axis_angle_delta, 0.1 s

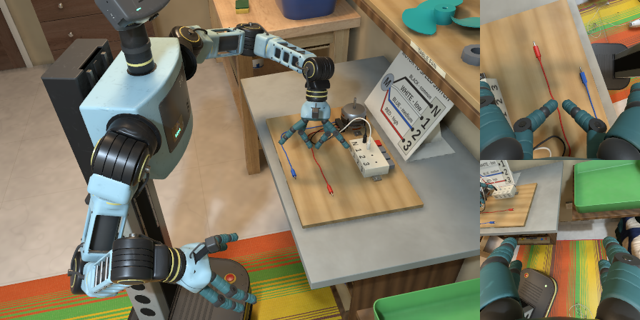R 316 -366 217, 64 42 -64, 40 -90 -19, 112, tips 19 -66 131, 19 66 131, -19 66 131, -19 -66 131. L 445 158 106, -1 -41 -91, -100 0 1, 112, tips 19 92 115, 19 -92 115, -19 -11 131, -19 11 131. Base. Camera 470 -852 947, -18 73 -66, 98 17 -8

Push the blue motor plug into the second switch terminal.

right rotation: -0.89 -0.27 -0.38 0.1
left position: -2.4 -0.1 -0.7; rotation: -0.90 -0.03 0.43 11.6; index: 0.0 0.0 0.0; middle: 0.0 0.0 0.0; ring: 0.0 0.1 0.0
base: 0.0 0.0 0.0
